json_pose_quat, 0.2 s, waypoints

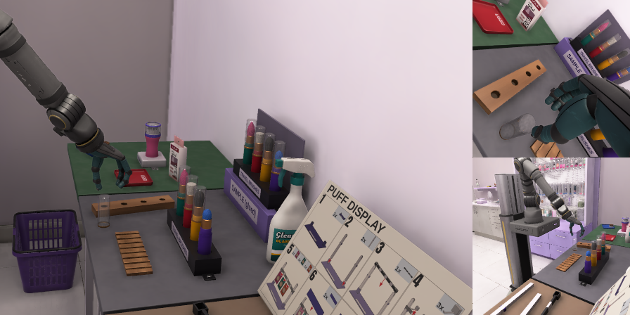R 438 -52 109, 0 0 -100, 96 27 0, 37, tips 12 14 105, 18 64 105, 3 64 105. Base. Camera 254 -1316 623, 35 88 -32, 94 -34 9
{"arm": {"position": [0.438, -0.052, 0.109], "rotation": [0.001, 0.606, 0.796, 0.001], "gripper": 0.037, "thumb": [0.012, 0.014, 0.105], "index": [0.018, 0.064, 0.105], "middle": [0.003, 0.064, 0.105]}, "base": [0.000, 0.000, 0.000]}

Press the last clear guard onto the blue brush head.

{"arm": {"position": [0.425, -0.047, 0.102], "rotation": [0.001, 0.601, 0.799, 0.001], "thumb": [0.013, 0.014, 0.105]}}
